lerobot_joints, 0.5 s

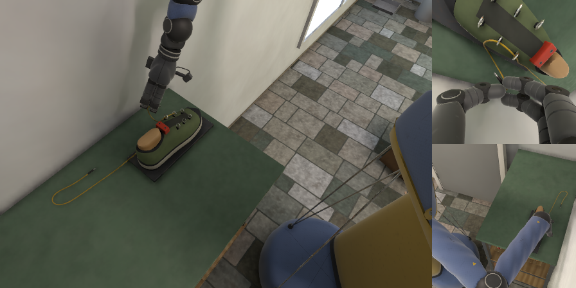R joints 90 63 -110 109 -43 -9 48, 779 -340 129, 36 29 -89, 6 94 33, 0, tips 0 -9 158, 15 7 160, -15 6 159. Torso joints 823. Base. Camera 585 218 792, -2 -54 -84, -100 -4 5
{"j1.pos": 89.8, "j2.pos": 62.7, "j3.pos": -110.1, "j4.pos": 108.9, "j5.pos": -43.4, "j6.pos": -9.0, "j7.pos": 48.3, "grip.pos": 0, "thumb_x.pos": 0.0, "thumb_y.pos": -9.1, "thumb_z.pos": 158.5, "index_x.pos": 15.2, "index_y.pos": 6.7, "index_z.pos": 160.1, "middle_x.pos": -15.2, "middle_y.pos": 5.6, "middle_z.pos": 159.1, "t1.pos": 823.5, "forward.pos": 0.0, "left.pos": 0.0, "turn_left.pos": 0.0}

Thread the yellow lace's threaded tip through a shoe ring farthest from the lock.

{"j1.pos": 80.3, "j2.pos": 76.2, "j3.pos": -111.3, "j4.pos": 116.4, "j5.pos": -15.0, "j6.pos": -8.0, "j7.pos": 34.6, "grip.pos": 0, "thumb_x.pos": 0.0, "thumb_y.pos": -6.9, "thumb_z.pos": 157.3, "index_x.pos": 15.2, "index_y.pos": 4.0, "index_z.pos": 158.8, "middle_x.pos": -15.2, "middle_y.pos": 5.6, "middle_z.pos": 159.2, "t1.pos": 825.3, "forward.pos": -0.1, "left.pos": -0.1, "turn_left.pos": 0.0}
